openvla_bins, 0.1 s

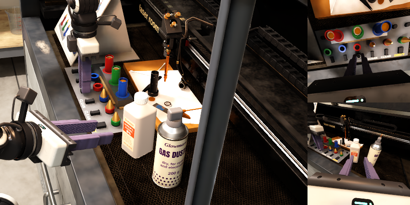R -115 62 924, 63 -2 78, 70 46 -55, 41. L -198 -47 1266, -8 82 57, 36 56 -75, 19. Base. Camera 726, 8 -82 -57

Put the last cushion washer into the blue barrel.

128 128 128 128 128 128 82 131 121 122 128 128 128 28 128 128 128
